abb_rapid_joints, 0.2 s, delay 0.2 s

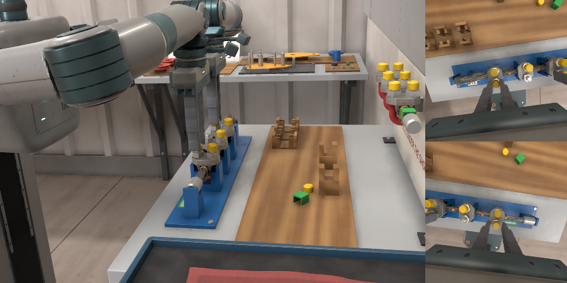R joints 98 27 -86 115 -80 94 -94, 507 -70 110, 0 -1 -100, 6 -100 1, 32. L joints 95 34 -81 120 -81 97 -90, 496 120 108, 0 -1 -100, 6 -100 1, 20. Torso joints 612. Camera 818 -1006 447, -27 91 -33, 96 26 -6
T_ROB_R: MoveAbsJ [98.5,26.7,-85.6,115.0,-79.9,94.5,-94.4], vmax, fine, tool0;
T_ROB_R: g_MoveTo 31.7;
T_ROB_L: MoveAbsJ [95.3,34.0,-81.5,120.1,-80.7,97.4,-89.7], vmax, fine, tool0;
T_ROB_L: g_MoveTo 19.8;
Set_torso [612.2];

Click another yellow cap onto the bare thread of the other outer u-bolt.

T_ROB_R: MoveAbsJ [99.6,26.8,-84.9,114.2,-78.5,95.5,-94.5], vmax, fine, tool0;
T_ROB_L: MoveAbsJ [95.4,33.9,-81.4,120.1,-80.5,97.5,-89.6], vmax, fine, tool0;
T_ROB_L: g_MoveTo 0.0;
